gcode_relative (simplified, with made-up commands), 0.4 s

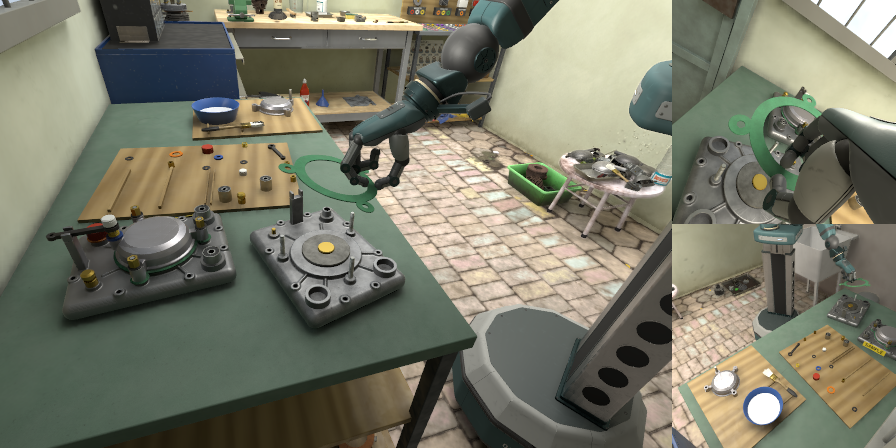R 408 598 968, -6 19 -98, 69 71 10, 4, tips 18 32 108, 19 56 106, 7 45 63. Base. Camera 144 1008 1251, 50 -63 -59, -76 -65 6

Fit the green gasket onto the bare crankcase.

G91 G1 X8.1 Y-0.4 Z-45.4 A-0.1 B0.0 C-0.5 S0.0
M100 (index) -0.5 1.3 2.1
